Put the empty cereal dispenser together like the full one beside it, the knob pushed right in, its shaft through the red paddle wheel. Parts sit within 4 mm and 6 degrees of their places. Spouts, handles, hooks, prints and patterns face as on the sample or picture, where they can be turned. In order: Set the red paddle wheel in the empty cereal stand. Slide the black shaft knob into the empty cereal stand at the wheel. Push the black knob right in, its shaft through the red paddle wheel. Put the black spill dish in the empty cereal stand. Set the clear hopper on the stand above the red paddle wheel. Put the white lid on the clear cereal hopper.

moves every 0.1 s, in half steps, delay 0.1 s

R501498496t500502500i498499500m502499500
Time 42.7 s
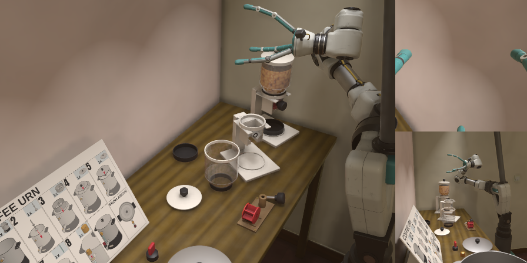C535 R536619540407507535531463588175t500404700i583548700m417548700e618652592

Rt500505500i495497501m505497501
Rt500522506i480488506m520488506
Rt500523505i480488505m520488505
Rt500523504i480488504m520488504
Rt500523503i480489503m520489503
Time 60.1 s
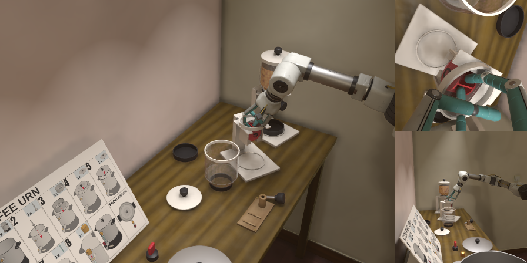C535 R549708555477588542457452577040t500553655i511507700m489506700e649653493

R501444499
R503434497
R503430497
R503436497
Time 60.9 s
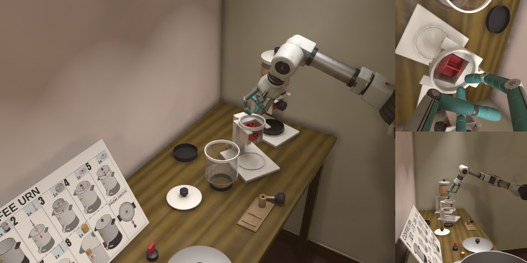C535 R549693555477588541457452577041t500553655i511507700m488506700e646653493

hold
R501496496i502501499m498501499
hold
Rm498501499
Ri503502500m497502500
Ri503502500m497502500
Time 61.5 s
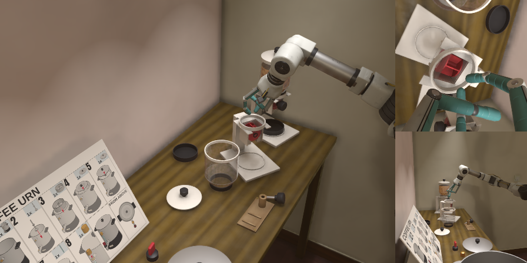C535 R549693555477588542457452577043t500553655i513508699m487507699e646653494

Ri504502500m496502500
Ri504502500m496502500
Ri504502501m496503501
Ri504502501m496503501
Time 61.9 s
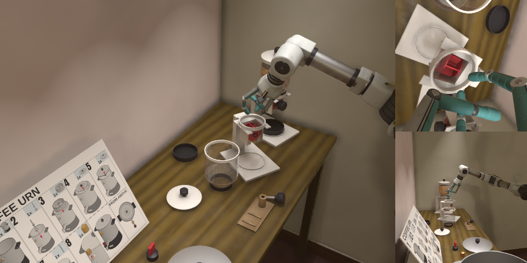C535 R549693555477588542457452577051t500553655i518510699m482510699e646653494

Ri504502500m496503500
Ri503502500m497502500
Ri503502500m496502500
Ri504502500m496502500
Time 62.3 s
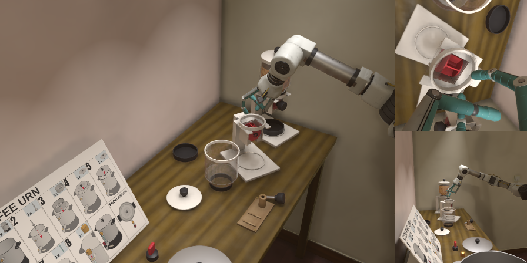C535 R549693555477588542457452577058t500553655i522513699m477513699e646653494

Ri508505500m492504500
R506496489499508504500
R508494477496516507500
R513492465492528511500
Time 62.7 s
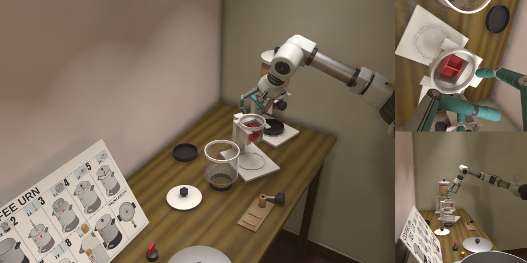C535 R549693554477588542459452578069t500553655i530518699m470517699e646653493

R515492456487534516500e516498496
R520494452486540517500e520498494
R521498448486542520500
R520502446486544517500
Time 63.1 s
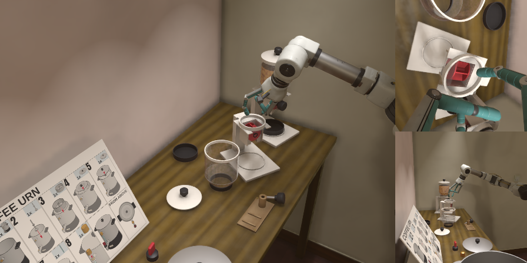C535 R551692547477589540480455587070t500553655i531518699m469517699e650652492

R520506449486544517500
R518512450486544517500
R518516453485544518500
R518522453485544518500
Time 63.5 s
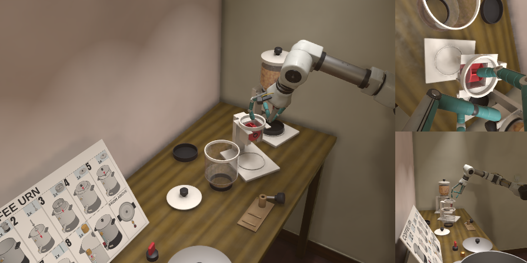C535 R554694539478589539508462592070t500553655i531518699m469517699e654650490

R517524455485544518500
R515530456486544517500
R515530459485544516500e516504496
R515534462485544516500e516506496
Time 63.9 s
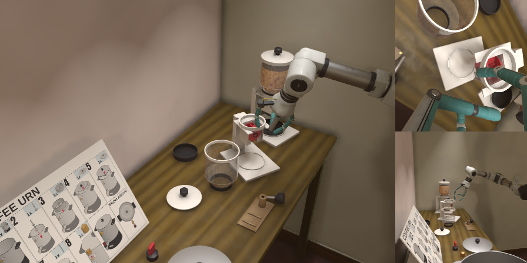C535 R557699531478590537535472589070t500553655i531518699m469517699e659648489

R514536463485544516500
R514538463487544516500
R513536465487544516500
R513536465486544514500
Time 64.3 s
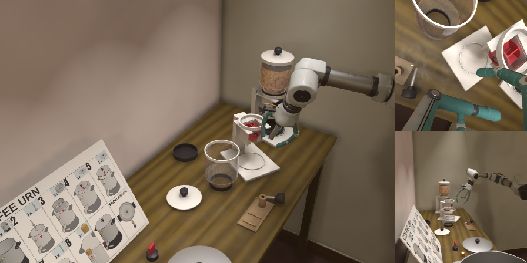C535 R559706525479591535560484579070t500553655i531518699m469517699e662648487

R513536465486546514500
R514536463486546514500
R515536462486546514500
R515534462487544516500e513506496
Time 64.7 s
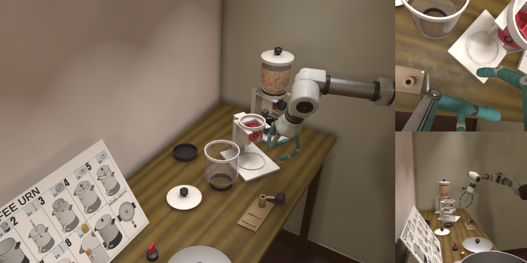C535 R561713519480593533580496560070t500553655i531518699m469517699e664648486

R515534462486544514500
R514532460486544514500
R514532460486546514500
R515532459487546513500
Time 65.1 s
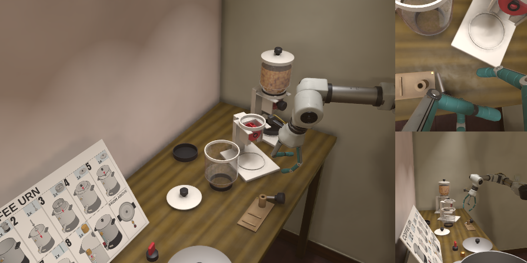C535 R563719513481593530592507537070t500553655i531518699m469517699e666648485

R515530459487546513500
R517530457487546513500
R517528457487546513500
R517528457487546513500
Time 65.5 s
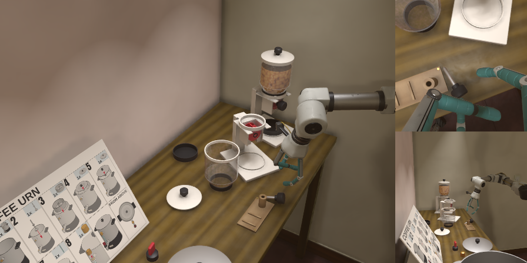C535 R566725506481594528598517510070t500553655i531518699m469517699e668647484

R515526459487544510500e508508500
R514522463489538509500
R510514470492528506500
R507508482496518504500
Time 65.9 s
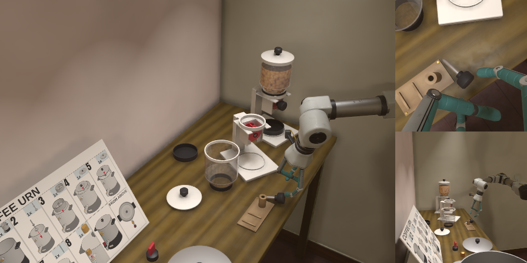C535 R568730499482595526596522484070t500553655i531518699m469517699e669648484

hold
hold
hold
hold
R496512501499500501500
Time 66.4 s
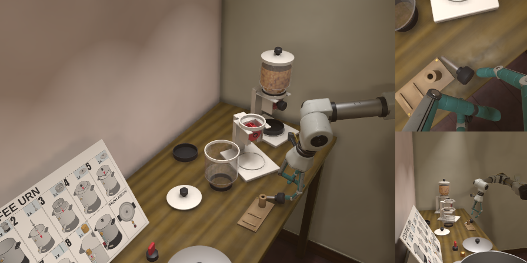C535 R569731498482595526595523478070t500553655i531518699m469517699e669648484

R492528506500502503500
R487544510500504503500
R489548511
R490544510
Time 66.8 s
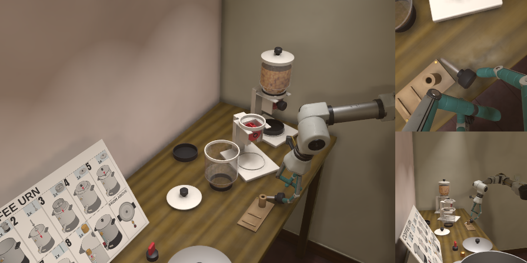C535 R567736499482595526594524477070t500553655i531518699m469517699e668648485

R494534509501502501500
R496526504
R497518503
R499512501
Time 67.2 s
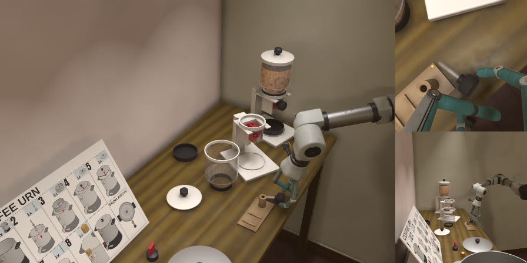C535 R566742501482595526594525476070t500553655i531518699m469517699e665649486

R500504500
hold
hold
Ri489493500m512494500
Ri491495502m509495502
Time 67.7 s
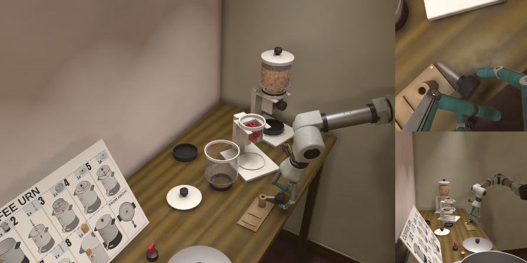C535 R566744501481595526594525476070t500553655i531518699m469517699e665650487

Ri491495502m509495502
Ri491495502m509495502
Ri489495501m510496501
Ri486496500m513496500
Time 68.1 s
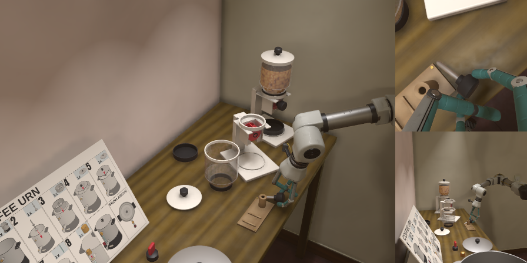C535 R566744501481595527594525476058t500553655i524512702m477512702e665650487

Rm514498499
Ri486499497m513499498
hold
hold
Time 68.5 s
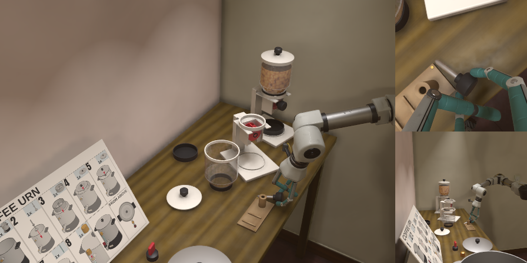C535 R566743501481595527594525476056t500553655i524510705m478509704e665650487

R501486499
R501468499
R500436500e514500494
R500414500499504501500
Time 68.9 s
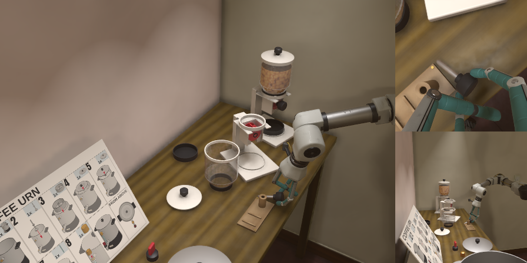C535 R566742502482595527594525476057t500553655i524510704m477510704e665649486

R499408510500516506500
R497418523500528508500
R493436538500536511500
R492452548499540513500
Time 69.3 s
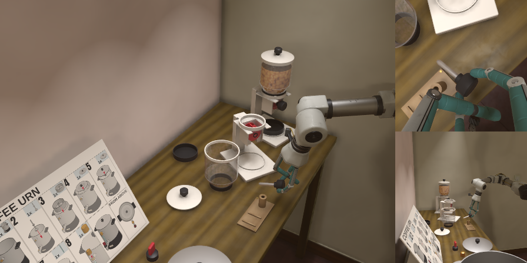C535 R565728503481594528591527469057t500553655i524511704m477510704e667649485

R490464555499540516500
R490468555499542516500
R490468555500542517500e492510506
R490468555500542517500
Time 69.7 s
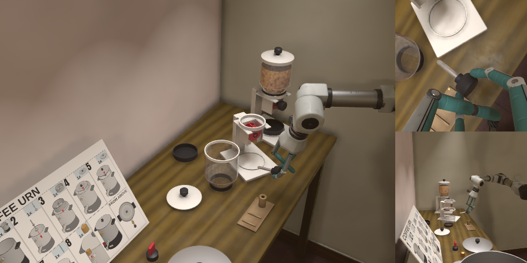C535 R563721513480593531579534449057t500553655i524511704m477510704e667648485

R489468557500540517500
R490468555500540517500
R490470552501538516500
R493474547500534514500
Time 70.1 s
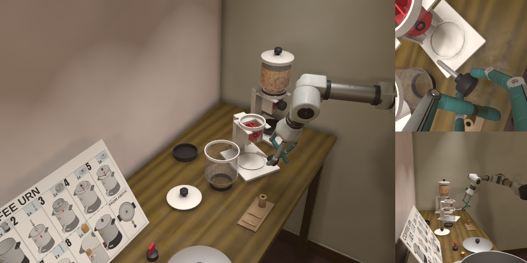C535 R561716523480591535560540431057t500553655i524511704m477510704e665650486

R493478538500528511500
R494482528501522510500
R496488516
R500492506501506504500
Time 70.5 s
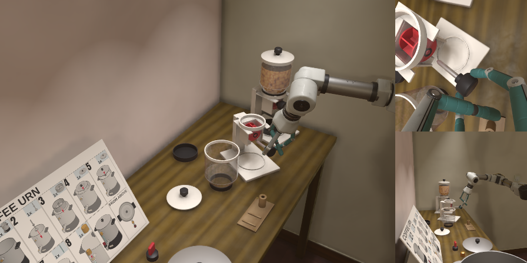C535 R560712531480590539543544421057t500553655i524511704m477510704e663650487

hold
hold
R503496497500500500500
R501496499
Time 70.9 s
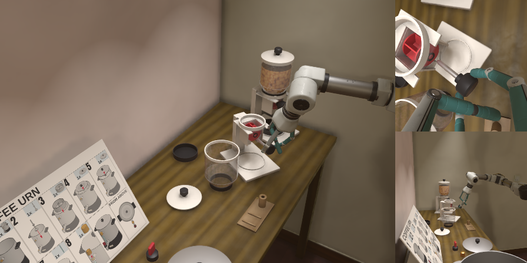C535 R560712532479589540541545421057t500553655i524511704m477510704e663650487

R499494501
R499494504503498503500
R497492509506498503500
R499492510506498503500
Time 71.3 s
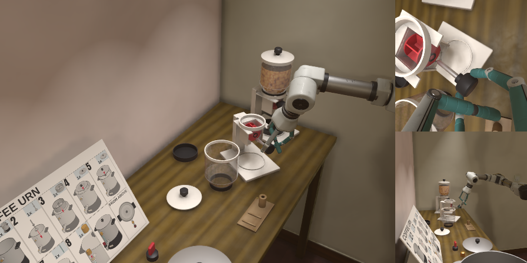C535 R559711533478589541541546421057t500553655i524511704m477510704e663650487

R497492509504498501500
R496494510
R496496510
R496496510501500501500
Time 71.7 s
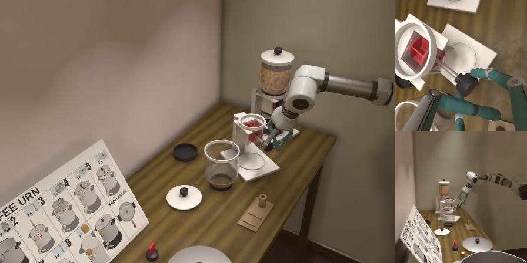C535 R559711535477588542542547422057t500553655i524511704m477510704e663650487

R494496511
R493496513
R501498499500500500500
R503498494501500501500
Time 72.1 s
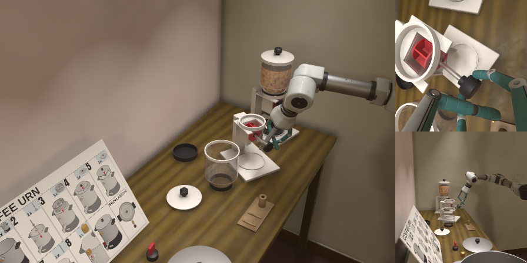C535 R558711536477588542542547422060t500553655i523515704m477514705e662651488

hold
hold
R503496497
hold
hold
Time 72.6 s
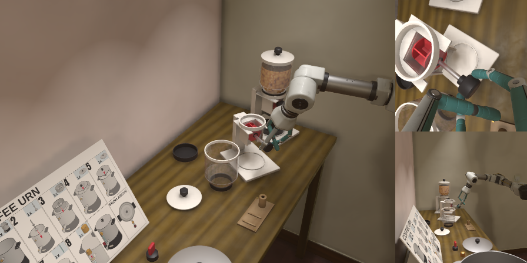C535 R558711536477588542541548423058t500553655i523513704m477513705e663650488

hold
R500496500
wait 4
R501498496
R503498494
R501496496
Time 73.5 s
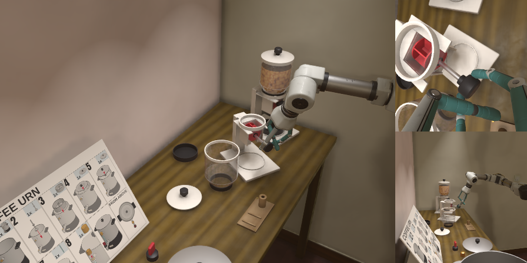C535 R558711536477588542541548423058t500553655i523513704m477512705e663650488

R501496496
R503494494
hold
R503494497
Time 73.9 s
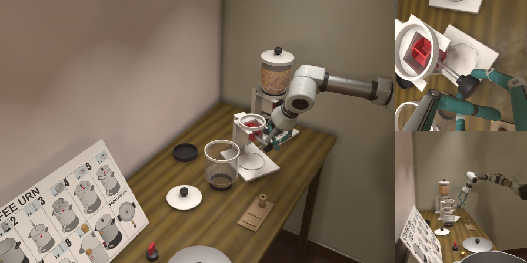C535 R558711535477588542541548423058t500553655i523512704m477512705e663650487

hold
R500496500
R500496500
R500496500
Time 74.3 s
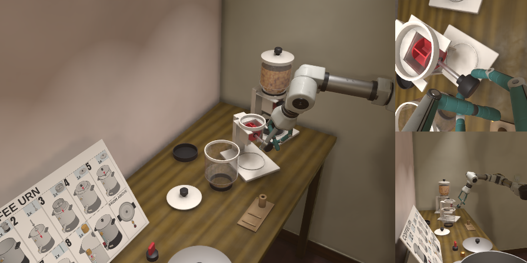C535 R558710536477588542541548423058t500553655i523512704m477512705e663650487

R500496500
R500496500
R500496500
R500496500
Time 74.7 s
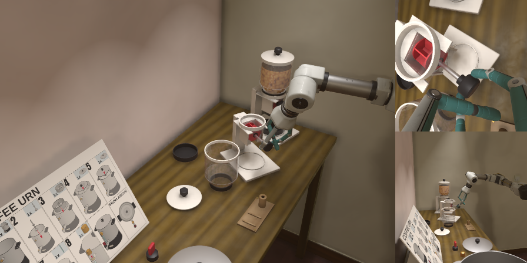C535 R558710536477588542541548423058t500553655i523512704m477512705e663650488

R500496500
R501496501
R501496501
R500496500
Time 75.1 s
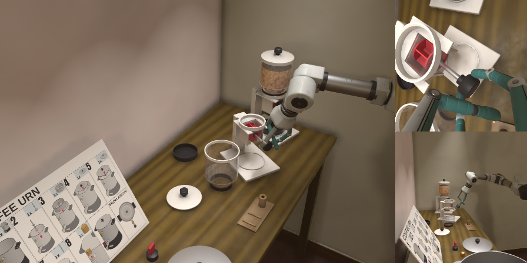C535 R558710537477588542541548423058t500553655i523512704m477512705e662650488

R500496500
R500496500
R500496500
R500496500
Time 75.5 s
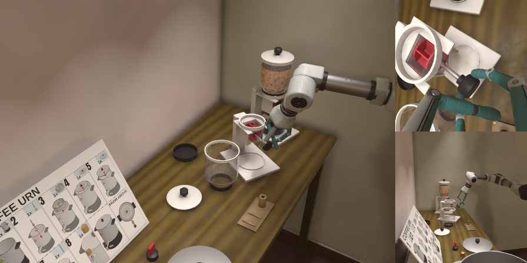C535 R558710537477588542541548423058t500553655i523512704m477512705e662650488

R499496501
hold
R500496500
R500496500
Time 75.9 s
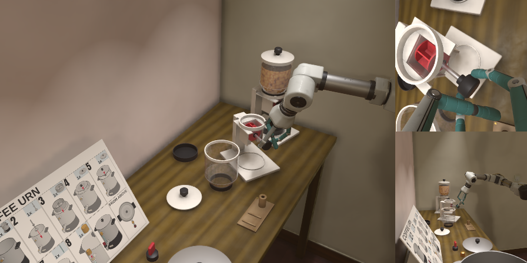C535 R557710538477588542541548423058t500553655i523512704m477512705e662650488

R500496500
R499496501
hold
R499496501
hold
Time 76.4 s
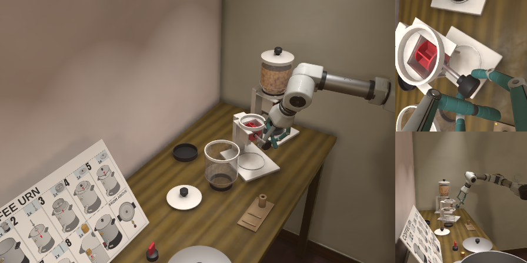C535 R557710538477588542541548423058t500553655i523513704m477512705e661651488

R500498503
hold
R500498503
R499498501500500500500
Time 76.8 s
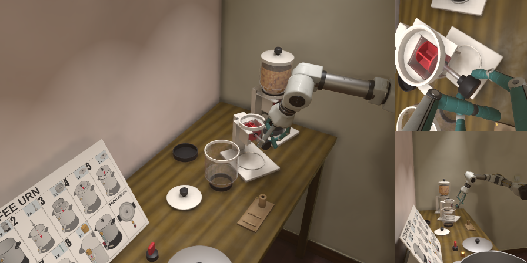C535 R557710539477588542541548423058t500553655i523513704m477512705e661651488

R499496501
hold
R500496500500500500500
hold
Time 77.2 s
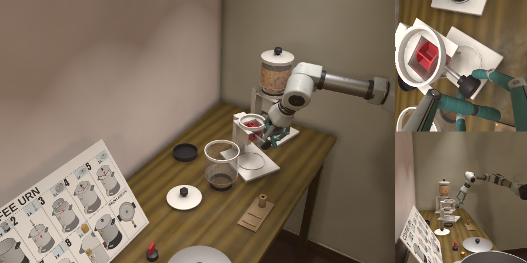C535 R557710539477588542542548423058t500553655i523514704m477513705e660651489

R501496499
hold
hold
hold
R501498499
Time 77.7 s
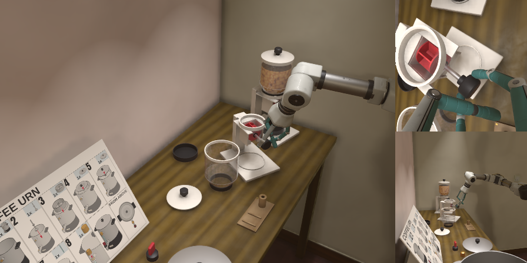C535 R557710539477588542542548422058t500553655i523514704m477512705e660651489

Ri507504500m493504500
Ri513507500m487507500
Ri514508500m486508500
Ri507504499m493504499
Ri498499497m501500497
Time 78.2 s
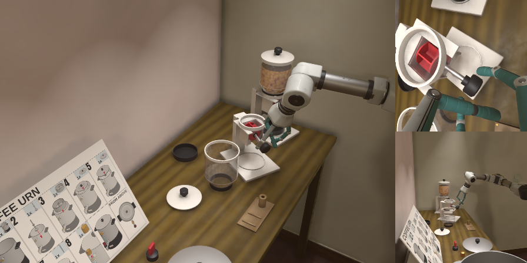C535 R557710539477588542542548423075t500553655i534520704m466519705e660651489

Rm503499497
Ri496498497m503499497
Rm502499498
hold
Rm501500499
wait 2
R508486486
